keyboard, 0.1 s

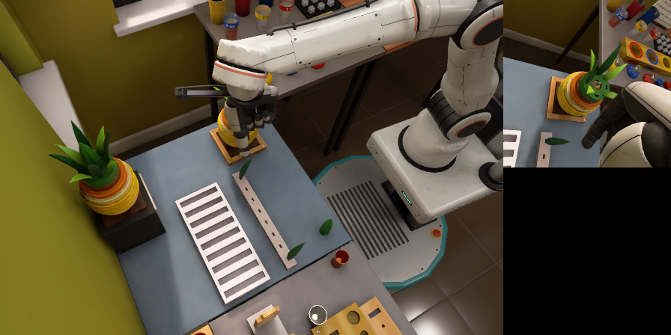R 11 737 469, 10 93 -35, 4 34 94, 22, tips 22 36 176, 22 97 178, 9 62 105, -14 57 94, -30 56 85. Base. Camera 982, 3 88 48, 100 -4 0

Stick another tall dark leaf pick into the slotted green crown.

> d2 f3 e4
